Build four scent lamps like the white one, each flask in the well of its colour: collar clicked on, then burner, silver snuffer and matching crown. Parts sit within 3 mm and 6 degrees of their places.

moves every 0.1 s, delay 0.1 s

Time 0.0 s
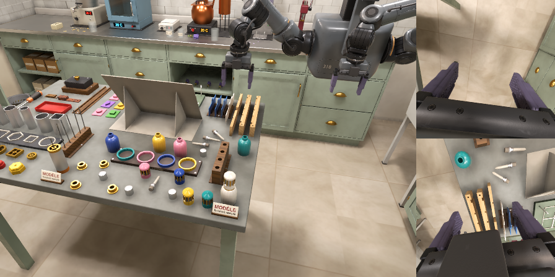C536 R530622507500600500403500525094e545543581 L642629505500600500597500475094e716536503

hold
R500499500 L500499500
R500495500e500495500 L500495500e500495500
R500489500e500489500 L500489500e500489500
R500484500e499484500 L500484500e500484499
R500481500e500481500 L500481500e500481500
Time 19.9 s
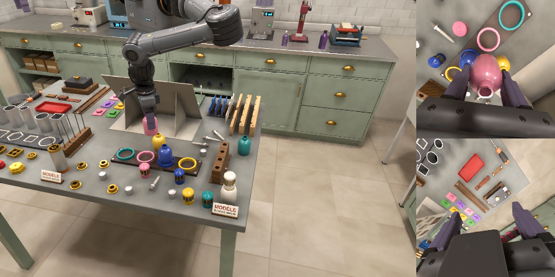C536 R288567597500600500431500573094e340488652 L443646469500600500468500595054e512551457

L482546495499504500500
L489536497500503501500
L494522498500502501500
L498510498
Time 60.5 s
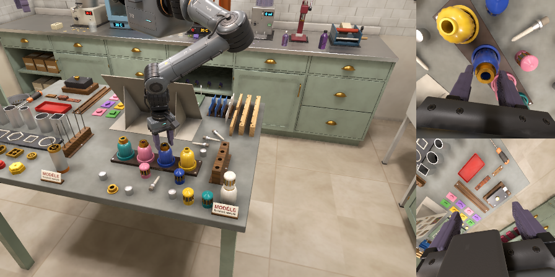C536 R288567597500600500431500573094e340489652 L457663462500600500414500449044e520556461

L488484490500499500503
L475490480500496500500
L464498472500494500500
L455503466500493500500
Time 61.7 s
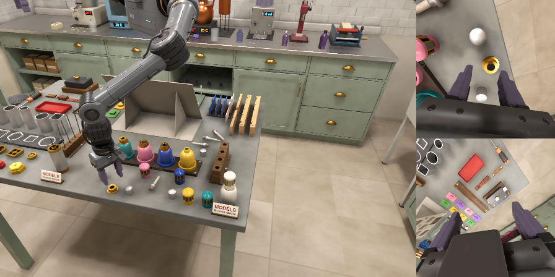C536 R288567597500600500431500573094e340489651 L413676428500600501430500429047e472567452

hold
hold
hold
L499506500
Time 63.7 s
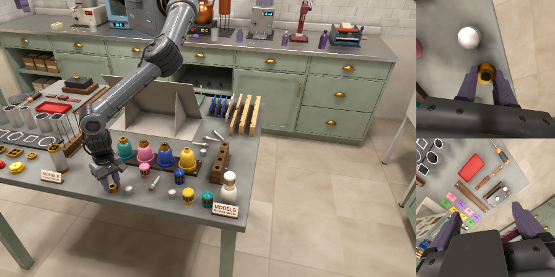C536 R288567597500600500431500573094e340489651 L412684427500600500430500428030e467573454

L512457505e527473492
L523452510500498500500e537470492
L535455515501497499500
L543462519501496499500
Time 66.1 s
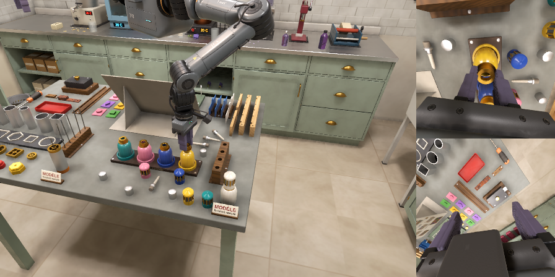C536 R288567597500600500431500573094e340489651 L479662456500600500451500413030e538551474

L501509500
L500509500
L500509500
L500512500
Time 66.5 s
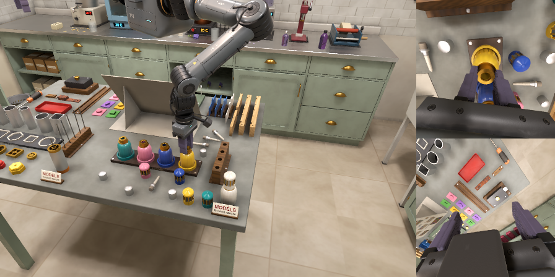C536 R288568597500600500431500573094e340489652 L479665456500600500451500413030e536551473

L500512500
L500511500500500500514
L500507500
L500501500
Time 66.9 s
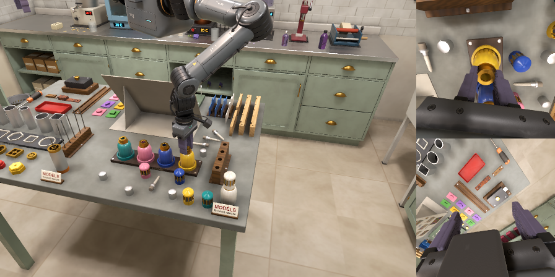C536 R288568597500600500431500573094e340489652 L479665456500600500450500413030e536552472

L500500500
hold
hold
hold
hold
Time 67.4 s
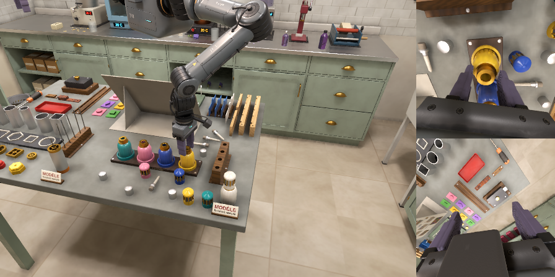C536 R288567597500600500431500573094e340489651 L479665456500600500451500413044e536552472

hold
L500494500
L500487501
Re499500500 L502480505500499501500e512497511
L504476511500498501487e515497517
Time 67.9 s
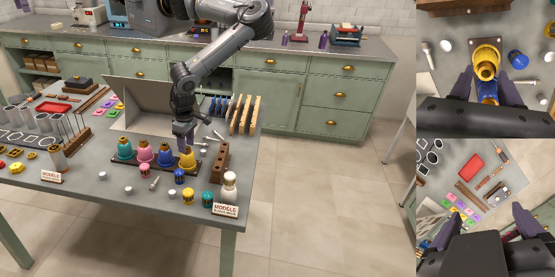C536 R288567597500600500431500573094e340489652 L479661457500600500451500413044e537551474

L508481524500496501500
L513491537501494501500
L517504547501493501500
L518514552501491502500e519494525
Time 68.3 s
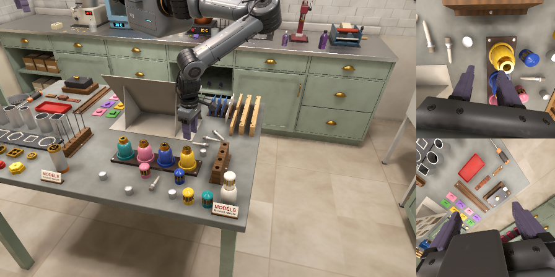C536 R288567597500600500431500573094e340489652 L484655469498600500457499410033e546548483

L518524552501490502500e514496520
L516531549501491502500e506496510
L515533546501492502500e496494494
L515531542501494501500e485496478
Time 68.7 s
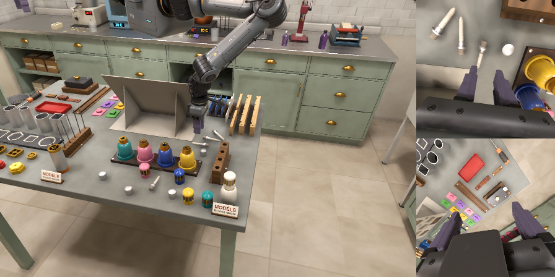C536 R288567597500600500431500573094e340489652 L491667492496600501470500404031e551546491

L511523530500496501500e484500477
L506515518500497501500e489505485
L503507508e494502493
hold
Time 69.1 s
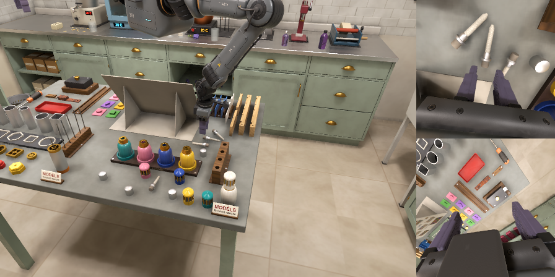C536 R288567597500600500431500573094e340488652 L496676504495600501476500403031e545546482

hold
hold
hold
hold
L499504500
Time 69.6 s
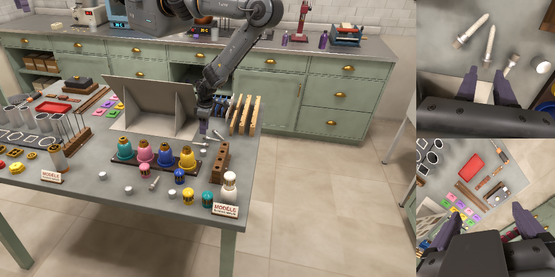C536 R288567597500600500431500573094e340489652 L496676504494600501476500403031e545546482

L498509500
L498516501
L499521501
L499518500
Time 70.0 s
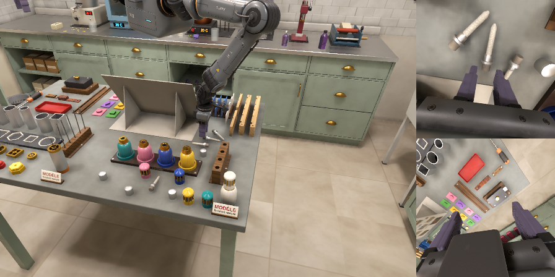C536 R288567597500600500431500573094e340489652 L495681504495600501476500403031e542550478

L499511500500500500479
L500506501
hold
hold
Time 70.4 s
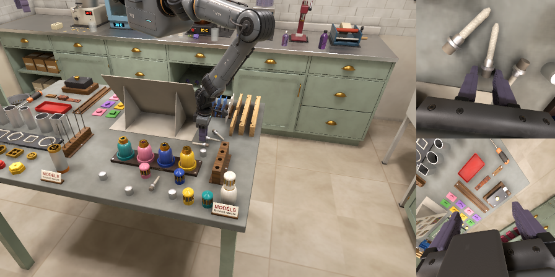C536 R288567597500600500431500573094e340489652 L495686505494600501476500403022e537555474

L500500500
hold
L500500500500500500495
L500500500500500500504
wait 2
L500496500
L500492500
L500485499500500501500
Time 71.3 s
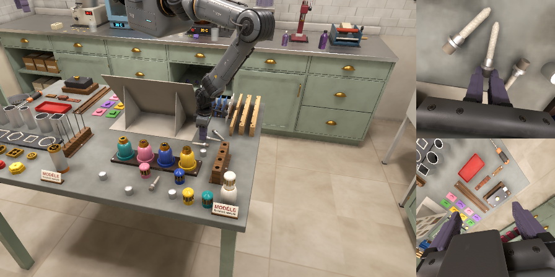C536 R288567597500600500431500573094e340489652 L495685505494600502476500403015e538554474

Re500500500 L498477499501500501500e513479513
L492468496505503504500e514471517
L485461493511507507500
L478455488516511511500
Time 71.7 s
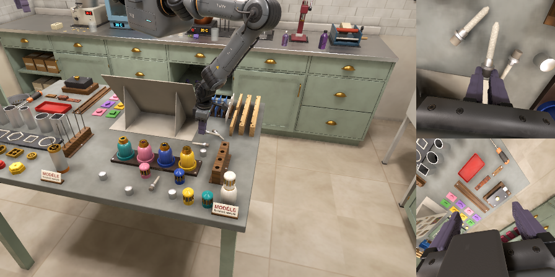C536 R288567597500600500431500573094e340489652 L493675504491599505474502403015e543545480

L470452485519513515500
L465454481520514516500
L460459477519514518500
L455465475519513520500
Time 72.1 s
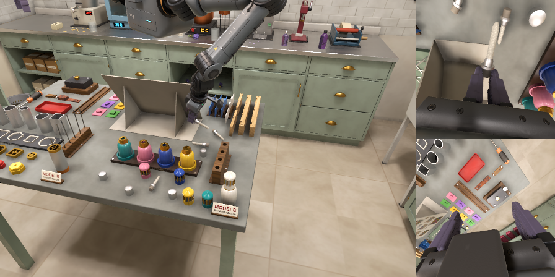C536 R288567597500600500431500573094e340489652 L481655497476591533454520413015e548536487

L452469473520512522500
L450475470520512524500
L449481469520511525500
L451488470519510526500
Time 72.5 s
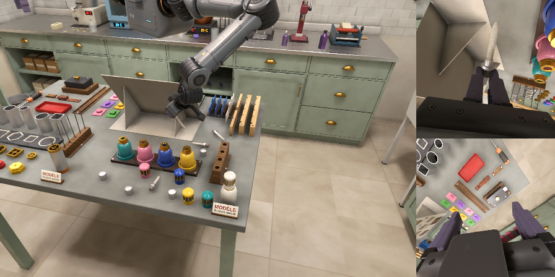C536 R288567597500600500431500573094e340489651 L461641485459565563432524431015e539546476

L455492472518509527500e445540464
L462495477518506527500e440534469
L469497480516504524500e435525474
L480503486511502518500
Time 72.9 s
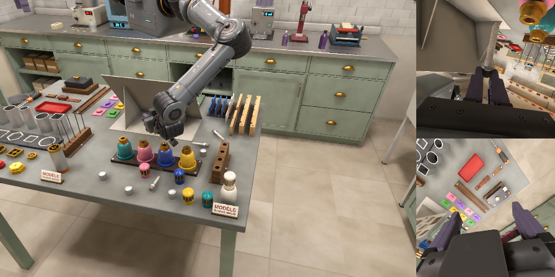C536 R288567597500600500431500573094e340489651 L441636473450525583416510447015e516563460

L488507491506501511500
L496506496503500505500
hold
hold
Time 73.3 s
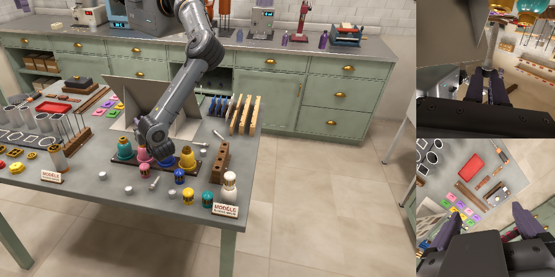C536 R288567597500600500431500573094e340489652 L435638469449505586414500449015e498568455

hold
L500505500
L501511499
L501519500
